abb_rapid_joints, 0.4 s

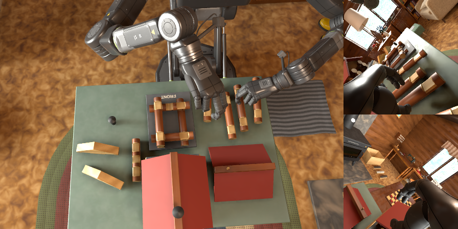R joints 92 31 -49 98 58 -84 26, 576 -99 1164, 33 7 -94, 83 45 33, 42, tips 15 18 124, 24 75 125, 7 75 125, -10 40 66, -21 39 59. L joints 57 53 -63 111 96 -47 -51, 432 98 845, 21 -24 -95, 0 97 -24, 42, tips 15 -18 125, 23 -75 125, 6 -75 126, -10 -40 66, -21 -39 59. Torso joints 244. Base. Camera 854 -219 1850, -36 3 -93, 7 100 0
T_ROB_R: MoveAbsJ [92.1,31.4,-48.7,98.4,58.2,-83.8,26.4], vmax, fine, tool0;
T_ROB_R: g_MoveTo 42.3;
T_ROB_R: Set_thumb [14.7,17.7,124.0];
T_ROB_R: Set_index [23.6,74.8,125.2];
T_ROB_R: Set_middle [6.5,75.3,125.0];
T_ROB_R: Set_ring [-9.6,40.0,65.6];
T_ROB_R: Set_little [-21.2,39.0,59.2];
T_ROB_L: MoveAbsJ [56.8,53.1,-63.0,111.4,95.5,-47.5,-50.6], vmax, fine, tool0;
T_ROB_L: g_MoveTo 41.9;
T_ROB_L: Set_thumb [15.0,-18.2,124.8];
T_ROB_L: Set_index [23.3,-75.0,125.4];
T_ROB_L: Set_middle [6.4,-75.3,125.5];
T_ROB_L: Set_ring [-9.8,-40.2,65.9];
T_ROB_L: Set_little [-21.1,-39.2,59.2];
Set_torso [244.2];
Set_base [0.0,0.0,0.0];

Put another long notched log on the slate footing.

T_ROB_R: MoveAbsJ [91.9,31.5,-48.7,98.4,58.1,-83.7,26.3], vmax, fine, tool0;
T_ROB_R: g_MoveTo 42.1;
T_ROB_R: Set_thumb [14.8,17.0,124.0];
T_ROB_R: Set_index [23.6,74.7,125.1];
T_ROB_R: Set_middle [6.5,75.0,125.1];
T_ROB_R: Set_ring [-9.7,40.0,65.7];
T_ROB_R: Set_little [-21.3,38.9,58.9];
T_ROB_L: MoveAbsJ [56.1,51.6,-65.1,109.1,95.0,-45.6,-52.3], vmax, fine, tool0;
T_ROB_L: g_MoveTo 33.5;
T_ROB_L: Set_thumb [14.6,-20.8,124.7];
T_ROB_L: Set_index [23.3,-73.1,125.8];
T_ROB_L: Set_middle [6.4,-72.9,126.0];
T_ROB_L: Set_ring [-9.9,-40.1,66.4];
T_ROB_L: Set_little [-21.3,-39.2,59.9];
Set_torso [245.2];
